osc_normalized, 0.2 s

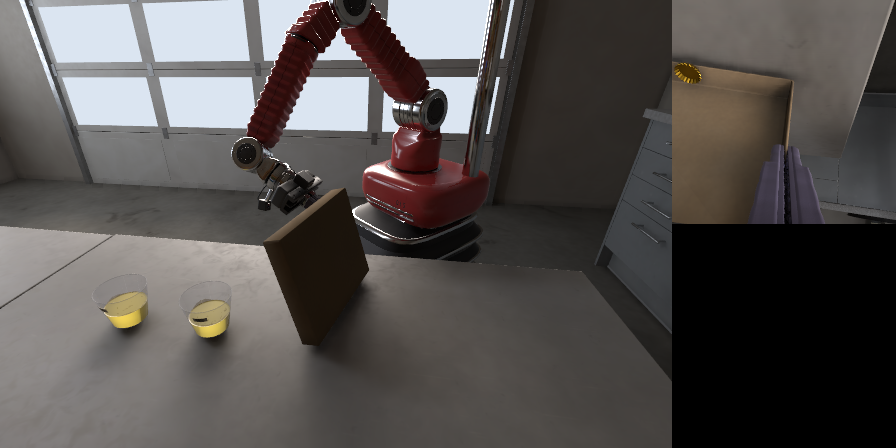R 461 214 829, -42 75 -51, -87 -50 -1, 2. Camera 865 745 1180, -51 -73 -45, -81 58 -1

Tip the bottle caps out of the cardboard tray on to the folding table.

[0.032, -0.069, -0.031, 0.188, 0.106, -0.012, 0.99]
